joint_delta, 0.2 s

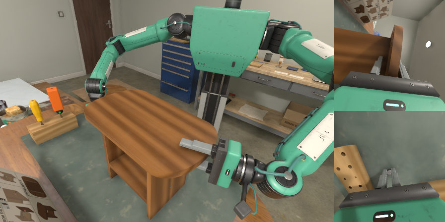R joints 19 69 -40 98 -113 74 -50, 473 -506 212, 0 0 -100, 95 -32 0, 13. L joints 83 24 -113 58 25 59 -30, 741 14 465, 2 -100 0, 0 0 100, 40. Torso joints 812. Base. Camera 1054 76 772, -80 -29 -53, -38 92 6

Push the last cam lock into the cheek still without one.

R500500500499500500499496 L500499499499500500501460 B500500500
